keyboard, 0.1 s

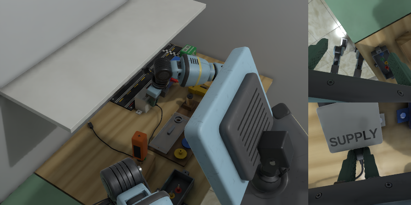R 1 1032 1066, -16 98 11, 52 -1 85, 15. L -67 807 389, 0 100 0, -24 0 97, 110. Base. Camera 1083, 0 70 72, 100 0 0

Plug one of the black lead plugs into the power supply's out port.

R> a1 w1 z19
